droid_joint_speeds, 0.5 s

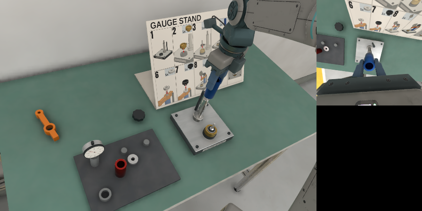R joints 37 13 -9 104 2 62 -35, 383 -316 1065, 1 0 -100, -20 -98 0, 30. Torso joints 502. Base. Camera 280 222 1537, 28 -58 -77, -80 -58 15

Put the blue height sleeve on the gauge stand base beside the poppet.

[0.00, 0.05, 0.00, 0.06, 0.01, -0.12, -0.01, 1.00, 0.000, 0.000, 0.000, 0.000]
